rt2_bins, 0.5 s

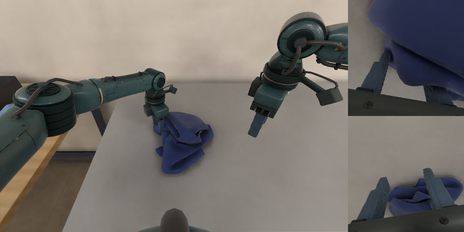R 412 -209 383, 1 0 -100, -77 64 -1, 50. L 595 64 199, 0 -1 -100, -86 -51 1, 46. Base. Head 0 41. Camera 113 0 674, 75 0 -66, 0 -100 0

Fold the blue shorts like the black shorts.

0 128 128 128 128 128 128 140 128 128 121 128 128 126 149 128 128 128 128 128
